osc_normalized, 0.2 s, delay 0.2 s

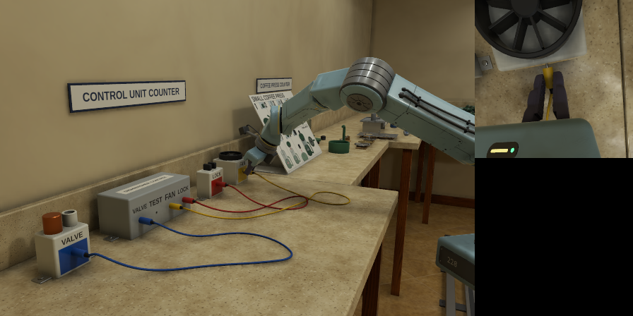R 563 -484 45, 37 -41 -83, -65 -76 8, 12. Camera 867 686 336, -21 -95 -21, -98 22 0

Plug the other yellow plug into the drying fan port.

[0.024, -0.017, 0.005, -0.004, -0.015, 0.002, 0.99]
